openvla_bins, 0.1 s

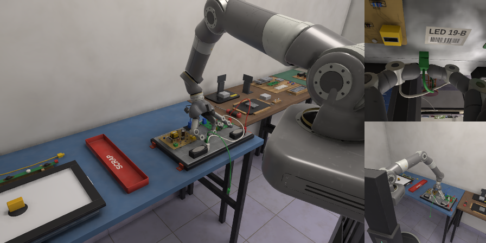R 116 72 1144, 27 95 15, 76 -31 57, 9, tips 0 -19 157, 30 126 156, 0 13 159, -30 126 155. Base. Camera 1447, 3 -89 -46

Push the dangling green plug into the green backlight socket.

128 126 127 128 128 128 0 128 123 130 128 128 128 128 135 132 128 128 128 128 128 128
